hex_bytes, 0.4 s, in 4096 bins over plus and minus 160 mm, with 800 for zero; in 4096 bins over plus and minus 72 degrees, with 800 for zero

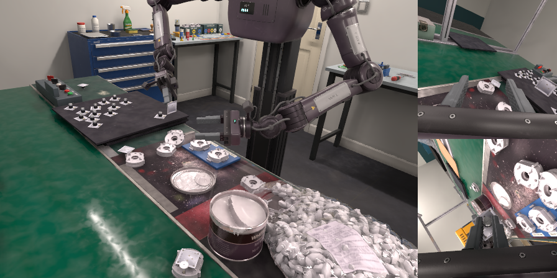R -128 389 1047, 19 40 -89, 31 84 45, 13. L -6 387 839, -99 10 5, 2 -31 95, 60. Base. Camera 557, 2 45 89, 100 -5 0

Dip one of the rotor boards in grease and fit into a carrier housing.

517701A59796646AE3F087BEC8674C5B89186E5738800800800
